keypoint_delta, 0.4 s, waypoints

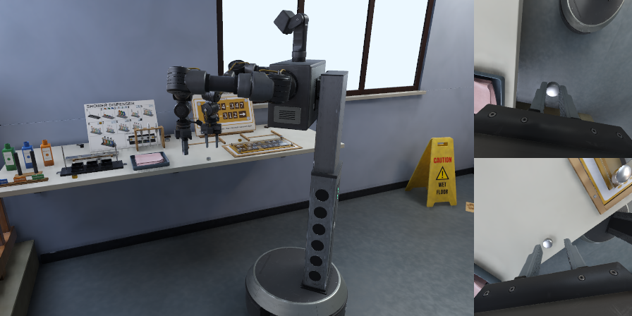R -142 567 1779, 1 100 0, 100 -1 -9, 43. L -256 523 1548, -1 100 0, 37 0 -93, 24. Base. Camera 646, 0 34 94, 100 1 0

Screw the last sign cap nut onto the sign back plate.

R483523480496500490496502508 L500500500497500509504500492 B500500500
